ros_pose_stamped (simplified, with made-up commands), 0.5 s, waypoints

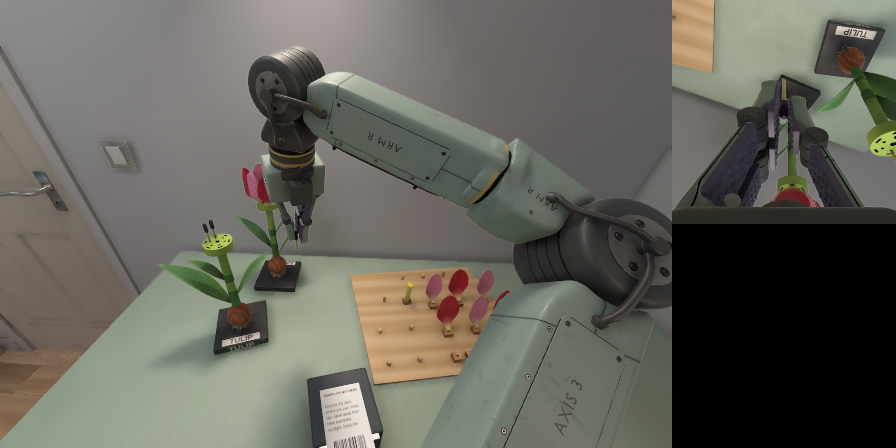R 606 188 338, 21 13 -97, -60 80 -2, 7. Base. Head 14 31. Camera 243 22 591, 83 21 -52, 24 -97 0
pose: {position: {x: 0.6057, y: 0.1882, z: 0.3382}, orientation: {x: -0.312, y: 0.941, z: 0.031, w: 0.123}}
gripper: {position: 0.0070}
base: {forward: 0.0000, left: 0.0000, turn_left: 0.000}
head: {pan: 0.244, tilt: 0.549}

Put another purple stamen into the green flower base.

pose: {position: {x: 0.5825, y: 0.3335, z: 0.3601}, orientation: {x: -0.300, y: 0.945, z: 0.031, w: 0.125}}
gripper: {position: 0.0068}
base: {forward: -0.0001, left: 0.0000, turn_left: 0.000}
head: {pan: 0.242, tilt: 0.549}
